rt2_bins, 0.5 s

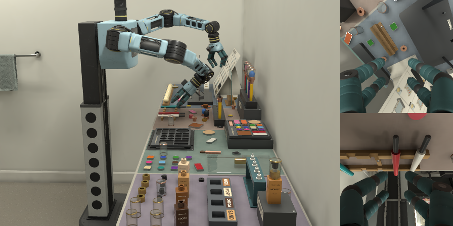R 331 -20 900, -70 -1 -72, 2 -100 0, 27, tips 19 -21 131, 19 22 131, -19 21 131, -19 -22 131. L 565 311 1048, 18 5 -98, -83 54 -12, 36, tips 19 26 131, 19 -26 131, -19 -26 131, -19 27 131. Base. Camera 450 -2092 1424, -7 96 -27, 100 7 -2

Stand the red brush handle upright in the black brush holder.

0 128 128 128 128 128 128 193 128 128 128 128 128 128 128 128 128 128 128 128 130 166 104 174 116 73 172 128 128 128 128 128 128 128 128 128 128 128 128 128 128 128
